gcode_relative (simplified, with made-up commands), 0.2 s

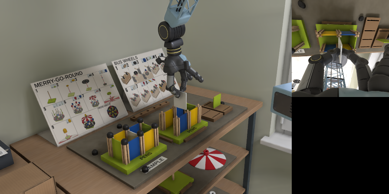R 635 272 197, 3 -13 -99, 36 -92 13, 0, tips 0 -11 174, 30 126 155, 0 9 177, -30 126 156. Camera -377 849 627, 86 -36 -36, -40 -91 -5

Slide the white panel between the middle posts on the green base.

G91 G1 X0.1 Y-0.3 Z-4.2
